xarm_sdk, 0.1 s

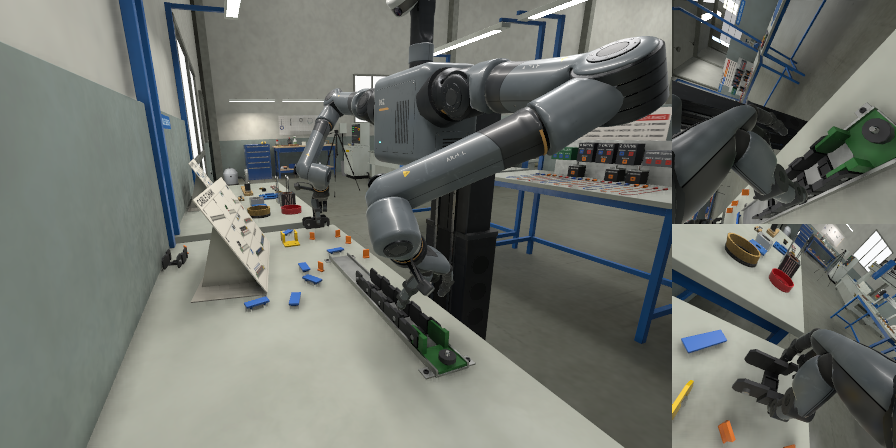R 238 -435 65, 0 1 -100, -26 -97 -1, 33, tips 14 12 123, 27 80 125, 6 44 70, -13 40 62. L 237 328 93, -3 -42 -91, 98 15 -10, 54, tips 17 1 123, 28 -94 125, 6 -44 75, -13 -40 66. Base. Camera 580 837 410, -30 -91 -27, -95 32 -3
right.set_servo_cartesian([237.7, -434.6, 64.8, -179.4, 0.0, -14.9])
right.set_gripper_position(291)
right.move_thumb(14.3, 12.5, 123.5)
right.move_index(26.5, 79.6, 125.0)
right.move_middle(5.6, 44.1, 70.5)
right.move_ring(-13.2, 40.2, 62.2)
left.set_servo_cartesian([237.0, 327.8, 92.9, -173.5, 24.3, 101.6])
left.set_gripper_position(476)
left.move_thumb(16.6, 1.5, 123.3)
left.move_index(27.9, -93.8, 124.9)
left.move_middle(5.6, -43.8, 74.8)
left.move_ring(-13.1, -40.0, 66.4)
base.move(0.0, 0.0, 0.0)

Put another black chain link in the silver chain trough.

right.set_servo_cartesian([229.4, -394.9, 101.7, -177.8, 2.5, -24.9])
right.set_gripper_position(162)
right.move_thumb(19.1, 40.1, 118.5)
right.move_index(24.6, 53.8, 118.7)
right.move_middle(5.6, 44.1, 67.5)
right.move_ring(-13.2, 40.2, 59.2)
left.set_servo_cartesian([237.0, 328.5, 92.7, -173.5, 24.4, 101.6])
left.set_gripper_position(481)
left.move_thumb(16.5, 1.4, 123.3)
left.move_index(27.2, -93.5, 124.7)
left.move_middle(5.6, -43.5, 75.2)
left.move_ring(-13.1, -40.0, 66.6)
